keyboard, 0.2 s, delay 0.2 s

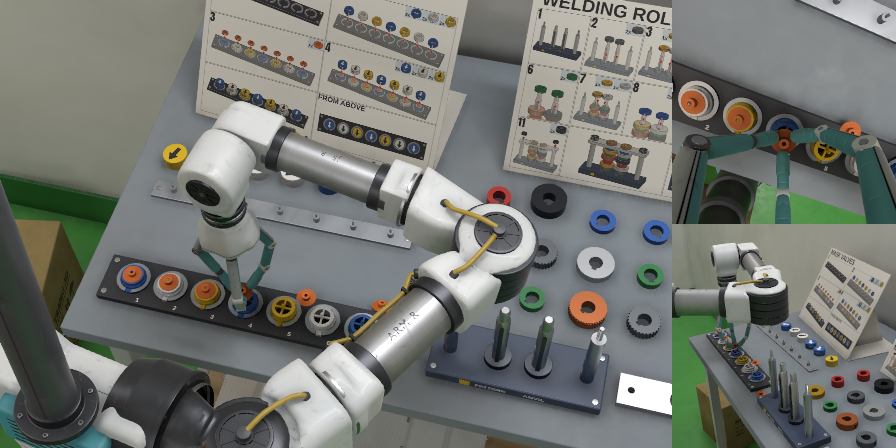R -198 1412 835, 0 100 0, 91 0 -42, 17, tips 0 -14 197, 13 7 198, -14 7 198. Base. Camera 1468, -4 83 56, 100 4 0

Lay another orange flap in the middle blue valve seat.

> d1 f6 s1 x15
